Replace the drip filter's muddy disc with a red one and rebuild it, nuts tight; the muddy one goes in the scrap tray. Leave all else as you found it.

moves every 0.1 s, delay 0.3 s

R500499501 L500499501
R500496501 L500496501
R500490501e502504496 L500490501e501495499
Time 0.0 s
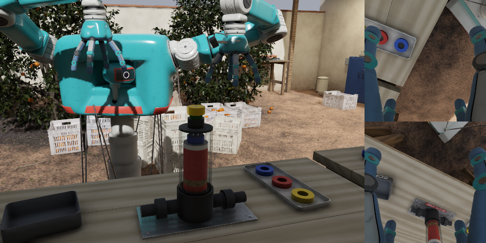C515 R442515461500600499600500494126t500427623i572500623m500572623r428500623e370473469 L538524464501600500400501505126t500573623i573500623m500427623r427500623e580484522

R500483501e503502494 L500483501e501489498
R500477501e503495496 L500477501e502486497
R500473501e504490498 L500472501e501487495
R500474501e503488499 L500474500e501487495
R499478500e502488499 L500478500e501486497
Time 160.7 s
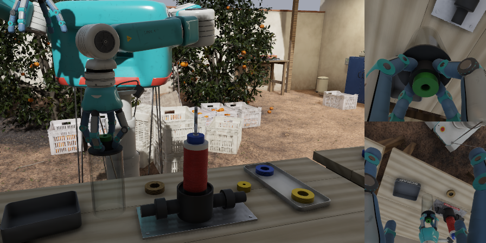C515 R404489456500600501600500494126t500427623i572500623m500572623r428500623e334452469 L459550399500600500599500485029t500521622i522500622m500479622r480500622e510489450

L522443499500493500500t500469478i458500464m500541464r540500466
L526442499500492500500m500541465r540500467
L528441498500491500500
L529442497500490499500
L531445498500489499500
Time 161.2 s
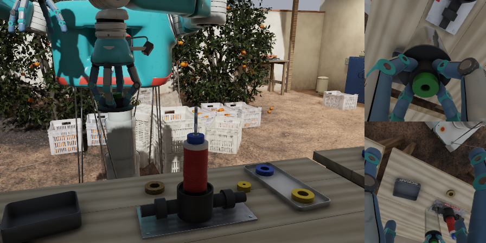C515 R404489456500600501600500494126t500427623i572500623m500572623r428500623e334452469 L467525398500600500600500496028t500521622i521500622m500479622r480500621e517476450

L535446499500488500500e514472509
L541451501500487500500e518474511
L546459503500487500500e521480512
L552474506500487500500e529487514
L553491507500488499500e534491518
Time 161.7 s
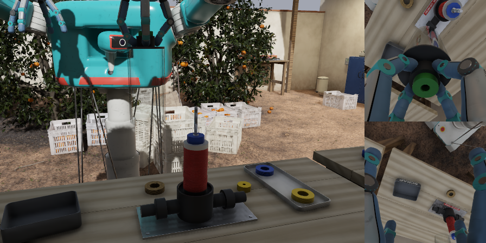C515 R404489456500600501600500494126t500427623i572500623m500572623r428500623e334452469 L485495397500600500598500517028t500521622i521500622m500479622r480500621e525461454

L535518506500492499500e529504513
L512541503500497500500e520518506
L501552501e514524502
L500552501e511524501
L500549502e508523500
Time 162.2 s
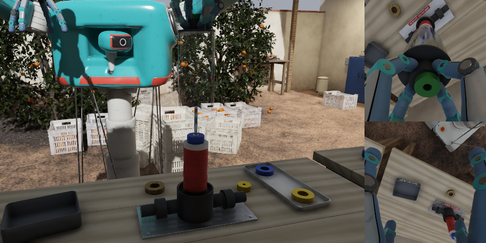C515 R404489456500600500600500494126t500427623i572500623m500572623r428500623e334452469 L508492400500600500593500536028t500521622i521500622m500479622r480500621e541455461

L500543502
L499533502
L499522501
L500509501
L500501501
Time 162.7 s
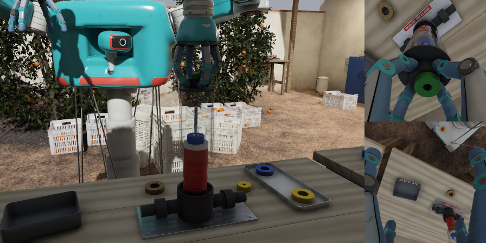C515 R404489456500600500600500494126t500427623i572500623m500572623r428500623e334452469 L509518400500600500593500536028t500521622i521500622m500479622r480500621e546468462

hold
hold
L499502501
L499506502
L500506502
L500503501
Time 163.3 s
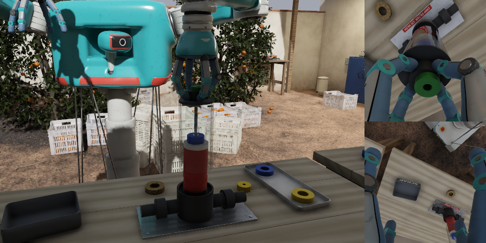C515 R404489456500600501600500494126t500427623i572500623m500572623r428500623e334452469 L508524400500600500593500536028t500521622i521500622m500479622r480500621e546471461

L500502501
L500502501
hold
hold
hold
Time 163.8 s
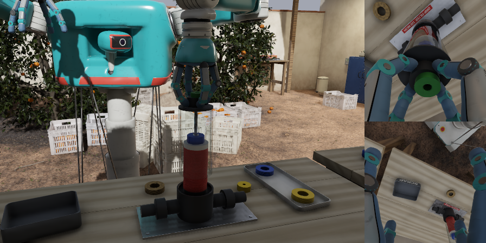C515 R404489456500600501600500494126t500427623i572500623m500572623r428500623e334452469 L508528400500600500593500536028t500521622i521500622m500479622r480500621e546473461

L499504501
L498510501
L499511501
L499508501
L499507501
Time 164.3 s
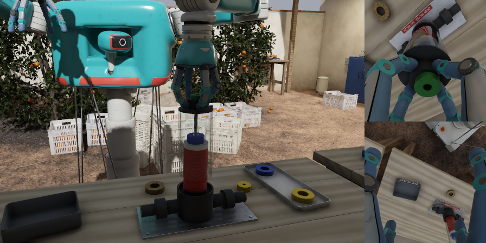C515 R404489456500600501600500494126t500427623i572500623m500572623r428500623e334452469 L508530400500600500593500536028t500521622i521500622m500479622r480500621e546473461

L500507501
L500508501
L500507501
L500506501
L500505501
